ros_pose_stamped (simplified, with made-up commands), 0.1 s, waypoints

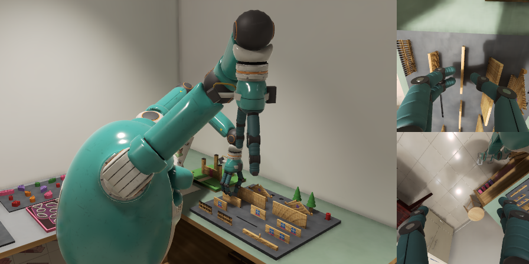R 307 -437 525, 0 0 -100, 0 100 0, 126, tips 0 -75 146, 12 74 147, -12 74 147. L 357 378 69, -4 -3 -100, 78 63 -5, 26, tips 0 22 145, 12 -21 147, -12 -21 146. Base. Camera 200 -1184 789, 1 96 -28, 100 -1 0
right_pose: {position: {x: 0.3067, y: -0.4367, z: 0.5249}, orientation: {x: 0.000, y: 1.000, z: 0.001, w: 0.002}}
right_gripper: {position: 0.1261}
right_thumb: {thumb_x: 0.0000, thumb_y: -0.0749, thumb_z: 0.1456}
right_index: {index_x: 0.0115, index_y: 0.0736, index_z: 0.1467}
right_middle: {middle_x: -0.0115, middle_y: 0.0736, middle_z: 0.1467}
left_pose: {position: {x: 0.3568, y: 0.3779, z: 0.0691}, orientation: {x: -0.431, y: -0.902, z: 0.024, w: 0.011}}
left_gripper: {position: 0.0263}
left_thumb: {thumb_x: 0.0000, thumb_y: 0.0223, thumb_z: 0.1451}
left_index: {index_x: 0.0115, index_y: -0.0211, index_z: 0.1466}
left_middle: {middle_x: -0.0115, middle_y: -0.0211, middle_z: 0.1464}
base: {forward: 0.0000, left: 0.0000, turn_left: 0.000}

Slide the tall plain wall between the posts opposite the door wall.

right_pose: {position: {x: 0.3074, y: -0.4358, z: 0.5251}, orientation: {x: 0.000, y: 1.000, z: 0.000, w: 0.000}}
left_pose: {position: {x: 0.3551, y: 0.3779, z: 0.0537}, orientation: {x: -0.431, y: -0.902, z: 0.022, w: 0.015}}
left_gripper: {position: 0.0193}
left_thumb: {thumb_x: 0.0000, thumb_y: 0.0183, thumb_z: 0.1451}
left_index: {index_x: 0.0115, index_y: -0.0162, index_z: 0.1466}
left_middle: {middle_x: -0.0115, middle_y: -0.0171, middle_z: 0.1463}
base: {forward: -0.0002, left: -0.0001, turn_left: 0.000}
